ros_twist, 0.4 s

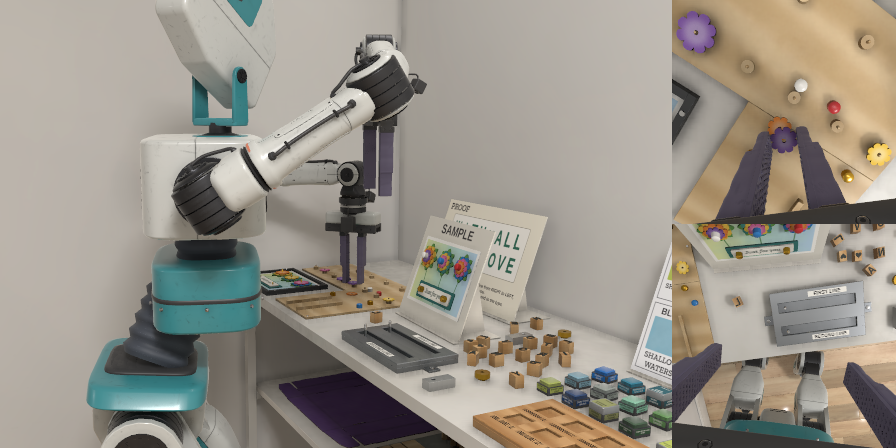R 371 31 304, 0 0 -100, 0 -100 0, 128. L 389 369 42, 1 0 -100, 85 -52 0, 27. Base. Camera 59 -1370 448, 16 98 -15, 99 -16 0

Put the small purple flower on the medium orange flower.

right_twist: {linear: {x: 0.000, y: 0.000, z: 0.000}, angular: {x: 0.00, y: 0.00, z: 0.00}}
right_gripper: {position: 0.128}
left_twist: {linear: {x: -0.116, y: 0.194, z: 0.005}, angular: {x: 0.00, y: 0.00, z: 0.65}}
left_gripper: {position: 0.022}
cmd_vel: {linear: {x: 0.000, y: 0.000}, angular: {z: 0.000}}
